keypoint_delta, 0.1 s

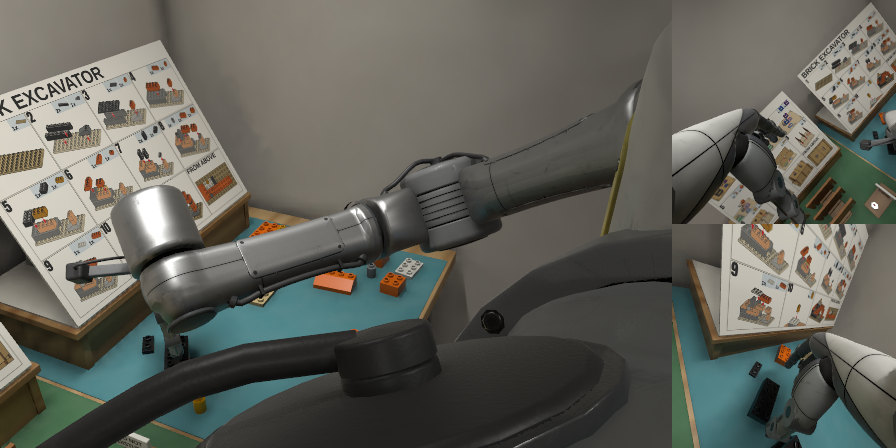R -218 516 636, 0 100 0, -20 0 98, 56, tips 11 1 134, 16 100 135, 7 47 80, -11 44 71. L -342 211 404, 0 100 0, 77 0 -63, 104, tips 9 10 133, 25 -112 135, 6 -113 135, -11 -113 131. Base. Camera 581, 0 50 87, 100 0 0

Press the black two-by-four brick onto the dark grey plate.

R499513497502500494497500502t500500500i500500500m500500500r500500499 L500500500 B500500500
